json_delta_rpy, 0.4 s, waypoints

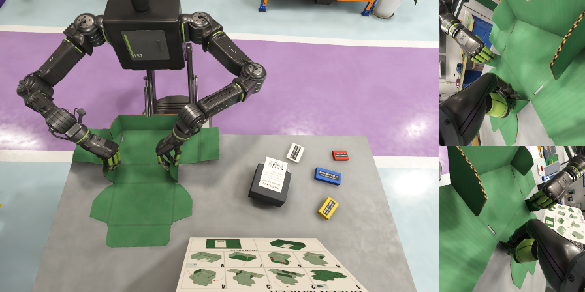R 555 -123 838, 42 -9 -90, -3 99 -11, 0, tips 13 39 124, 20 53 125, 4 51 124, -12 48 120, -28 51 109. L 558 103 846, 44 9 -90, 6 99 12, 0, tips 8 -39 124, 27 -50 125, 4 -52 124, -12 -52 122, -31 -50 109. Base. Camera 922 245 1657, -46 3 -89, 5 100 2

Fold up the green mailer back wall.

{"right": {"position": {"x": -6.1, "y": 0.4, "z": -26.6}, "rotation": {"roll": -1.0, "pitch": 5.9, "yaw": 1.6}, "thumb": {"thumb_x": 1.2, "thumb_y": 7.1, "thumb_z": -2.0}, "index": {"index_x": -0.1, "index_y": -3.1, "index_z": -1.2}, "middle": {"middle_x": 0.0, "middle_y": -2.0, "middle_z": 0.0}, "ring": {"ring_x": 0.3, "ring_y": -1.0, "ring_z": -0.4}, "little": {"little_x": 0.1, "little_y": 0.0, "little_z": 0.0}}, "left": {"position": {"x": -8.0, "y": 6.0, "z": -33.0}, "rotation": {"roll": 0.8, "pitch": 7.3, "yaw": -1.1}, "thumb": {"thumb_x": 10.0, "thumb_y": -27.8, "thumb_z": -11.9}, "index": {"index_x": -7.0, "index_y": 12.0, "index_z": -6.0}, "middle": {"middle_x": 0.5, "middle_y": 5.3, "middle_z": -2.7}, "ring": {"ring_x": 0.7, "ring_y": 3.7, "ring_z": -1.7}, "little": {"little_x": 3.8, "little_y": 1.6, "little_z": -0.9}}, "base": {"forward": -0.2, "left": 0.1, "turn_left": 0.1}}
